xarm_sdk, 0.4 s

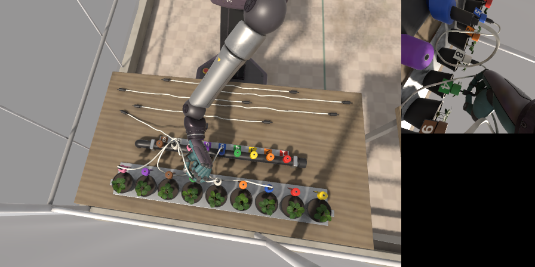R 783 -84 130, 84 -42 -33, 47 88 8, 0, tips 15 37 106, 19 57 108, 6 46 63, -10 43 56, -22 42 51. Base. Camera 865 17 909, -30 -11 -95, -15 99 -7
arm.set_servo_cartesian([782.6, -84.3, 129.9, 166.7, 70.3, 139.2])
arm.set_gripper_position(0)
arm.move_thumb(15.3, 37.1, 105.7)
arm.move_index(18.6, 57.3, 108.1)
arm.move_middle(6.5, 45.7, 62.6)
arm.move_ring(-10.5, 43.2, 56.0)
arm.move_little(-22.4, 42.3, 50.7)
base.move(0.0, 0.0, 0.0)

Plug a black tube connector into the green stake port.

arm.set_servo_cartesian([780.6, -85.5, 114.8, 155.0, 69.5, 130.0])
arm.move_thumb(22.5, 66.0, 82.2)
arm.move_index(25.5, 28.4, 83.0)
arm.move_middle(6.5, 45.7, 62.7)
arm.move_ring(-10.6, 43.3, 56.1)
arm.move_little(-21.2, 41.4, 50.3)
base.move(0.1, -0.1, 0.0)
